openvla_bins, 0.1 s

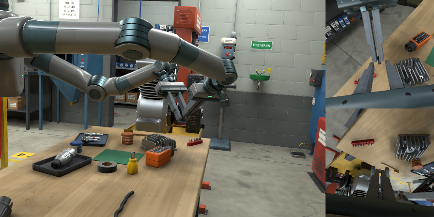R 95 18 1222, -44 54 71, -86 -3 -51, 6. L 82 34 1243, 33 82 -46, -84 3 -54, 32. Base. Camera 352, 6 -98 -16

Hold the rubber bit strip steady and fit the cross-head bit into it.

129 128 128 128 124 123 0 128 129 128 127 127 128 64 128 128 128
